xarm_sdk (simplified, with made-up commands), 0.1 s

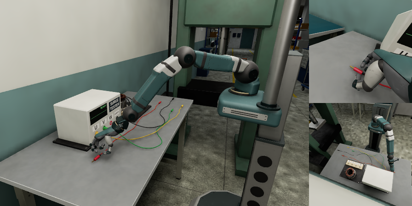R 577 517 26, -9 43 -90, 98 21 0, 14, tips 17 27 107, 17 67 108, 6 44 74. Base. Camera -16 1090 572, 45 -83 -34, -87 -49 2
arm.set_servo_cartesian([577.3, 517.3, 25.9, -179.9, -25.8, 102.3])
arm.set_gripper_position(122)
arm.move_thumb(17.0, 26.7, 106.6)
arm.move_index(17.3, 67.1, 107.9)
arm.move_middle(6.4, 43.7, 74.1)
base.move(0.0, 0.0, 0.0)

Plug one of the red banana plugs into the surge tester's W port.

arm.set_servo_cartesian([585.3, 518.2, 18.3, -179.9, -25.8, 101.8])
arm.set_gripper_position(126)
arm.move_thumb(17.0, 26.6, 106.6)
arm.move_index(17.3, 67.0, 107.9)
arm.move_middle(6.4, 43.9, 73.4)
